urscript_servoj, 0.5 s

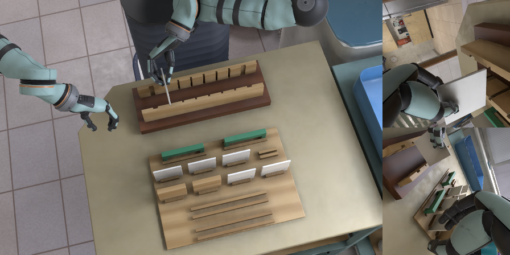R joints 40 81 -39 113 115 -55 -45, 463 -265 165, 34 -3 -94, 9 100 0, 26, tips 13 20 105, 18 58 106, 4 59 105. L joints 78 25 -95 127 23 -86 46, 365 -90 138, 84 -4 -54, 9 100 5, 0, tips 12 -35 104, 18 -47 106, 2 -46 104. Torso joints 255. Base. Camera 974 -102 1232, -39 4 -92, 22 97 -5
servoj([0.7018, 1.4115, -0.6838, 1.9786, 2.0145, -0.9620, -0.7830]) # right
rq_move(173) # right
set_thumb([0.013, 0.020, 0.105]) # right
set_index([0.018, 0.058, 0.106]) # right
set_middle([0.004, 0.059, 0.105]) # right
servoj([1.3676, 0.4375, -1.6625, 2.2093, 0.4046, -1.5037, 0.8102]) # left
rq_move(255) # left
set_thumb([0.012, -0.035, 0.104]) # left
set_index([0.018, -0.047, 0.106]) # left
set_middle([0.002, -0.046, 0.104]) # left
set_torso([0.255])
set_base([0.000, 0.000, 0.0000])

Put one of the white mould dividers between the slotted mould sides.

rq_move(171) # right
set_thumb([0.013, 0.019, 0.105]) # right
set_middle([0.004, 0.058, 0.105]) # right
servoj([1.3567, 0.4363, -1.6851, 2.2057, 0.3589, -1.4966, 0.8042]) # left
set_thumb([0.014, -0.048, 0.099]) # left
set_index([0.018, -0.041, 0.104]) # left
set_middle([0.003, -0.042, 0.102]) # left
set_base([0.000, 0.000, -0.0002])
